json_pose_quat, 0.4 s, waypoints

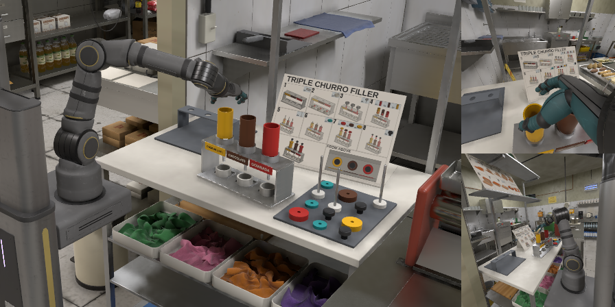R 422 -259 262, 41 55 -73, 80 -60 0, 67, tips 13 1 105, 20 78 106, 5 82 105. Base. Camera -1021 -1308 890, 74 53 -41, 59 -81 3
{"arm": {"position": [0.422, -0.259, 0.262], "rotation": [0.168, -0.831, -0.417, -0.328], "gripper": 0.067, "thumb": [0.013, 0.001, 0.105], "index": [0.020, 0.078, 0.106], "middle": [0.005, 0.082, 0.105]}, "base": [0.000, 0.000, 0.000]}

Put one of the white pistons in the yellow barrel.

{"arm": {"position": [0.422, -0.259, 0.271], "rotation": [0.168, -0.830, -0.417, -0.329], "gripper": 0.032, "thumb": [0.013, 0.020, 0.105], "index": [0.020, 0.063, 0.106], "middle": [0.005, 0.062, 0.105]}, "base": [0.000, -0.001, 0.000]}
